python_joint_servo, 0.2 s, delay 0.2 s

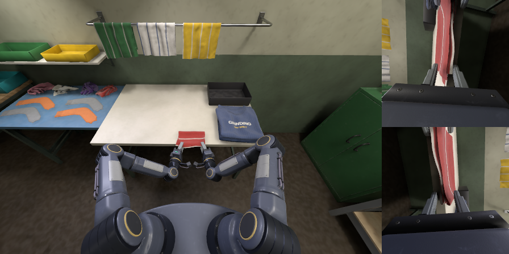R joints 26 88 20 107 -25 -78 -133, 548 -79 806, 95 22 -20, 21 -1 98, 38. L joints 32 93 28 106 -28 -74 -143, 550 60 805, 95 -23 -20, -20 0 -98, 35. Torso joints 563. Base. Head 0 49. Camera 52 0 1574, 66 0 -75, 0 -100 0
right.servo_j([0.453, 1.535, 0.348, 1.875, -0.430, -1.369, -2.314])
right.gripper.move(0.038)
left.servo_j([0.561, 1.628, 0.492, 1.851, -0.490, -1.299, -2.492])
left.gripper.move(0.035)
torso.move(0.563)
base.move(0.000, 0.000, 0.000)
head.move(-0.001, 0.851)

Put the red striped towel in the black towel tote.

right.servo_j([0.452, 1.539, 0.346, 1.869, -0.437, -1.373, -2.312])
right.gripper.move(0.030)
left.servo_j([0.561, 1.627, 0.492, 1.853, -0.488, -1.298, -2.492])
left.gripper.move(0.027)
head.move(0.001, 0.851)
